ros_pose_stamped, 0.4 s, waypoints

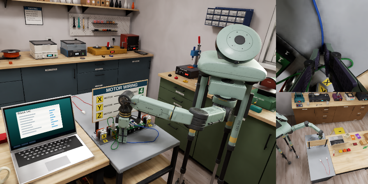R 583 -508 29, 0 -1 -100, 98 19 0, 10. Base. Camera 1479 -186 704, -89 -26 -38, -31 95 9
pose: {position: {x: 0.5832, y: -0.5079, z: 0.0290}, orientation: {x: 0.635, y: 0.773, z: -0.004, w: 0.005}}
gripper: {position: 0.0104}
base: {forward: 0.0000, left: 0.0000, turn_left: 0.000}

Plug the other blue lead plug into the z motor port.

pose: {position: {x: 0.5841, y: -0.5008, z: 0.0351}, orientation: {x: 0.610, y: 0.791, z: -0.036, w: -0.019}}
gripper: {position: 0.0000}
base: {forward: -0.0001, left: -0.0002, turn_left: 0.000}
